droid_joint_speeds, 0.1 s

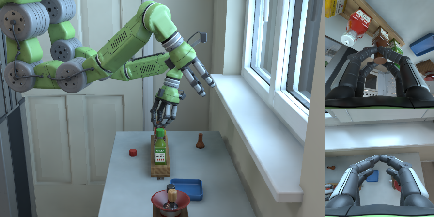R joints 14 -5 85 52 49 -118 119, 629 -300 397, 61 0 -79, 0 -100 0, 0, tips 18 -6 146, 18 7 145, -18 24 146, -18 -24 146. L joints -17 10 48 47 84 -156 -139, 493 0 163, -26 -21 -94, 65 -76 -1, 0, tips 21 2 144, 18 -10 148, -18 -6 147, -18 10 147. Torso joints 769. Base. Camera 504 -1449 719, 0 95 -32, 100 0 1

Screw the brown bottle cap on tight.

[0.00, 0.00, 0.00, 0.00, 0.00, 0.00, 0.00, 1.00, 0.000, 0.000, 0.000, 0.000, 0.000, 0.000, 0.000, 0.000, 0.000, 0.000, 0.000, 0.000, 0.00, 0.00, 0.00, 0.00, 0.00, 0.00, 0.00, 0.91, 0.015, 0.024, -0.001, 0.000, -0.102, 0.025, 0.000, -0.055, 0.004, 0.000, 0.107, 0.037, 0.000, 0.000, 0.000, 0.00]
